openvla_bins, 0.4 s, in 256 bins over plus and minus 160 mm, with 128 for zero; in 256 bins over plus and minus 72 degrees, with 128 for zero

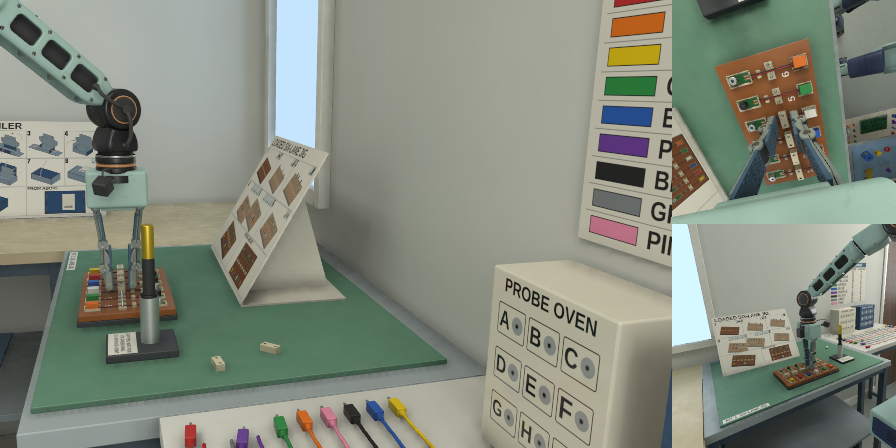R -367 88 1102, -3 98 20, -94 4 -33, 24. Base. Camera 374, 3 -98 -20

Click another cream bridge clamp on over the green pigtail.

167 115 95 126 125 128 44 128 128 128
